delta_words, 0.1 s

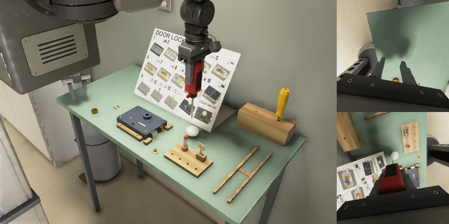R 81 425 801, 1 100 1, -67 1 -74, 42. L -378 614 1010, 0 100 0, 89 0 47, 41. Base. Camera 659, 0 57 82, 100 0 0

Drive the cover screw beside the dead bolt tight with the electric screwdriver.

R left 67 down 7 near 11 tipaway 0 close 10 L right 0 B500500500
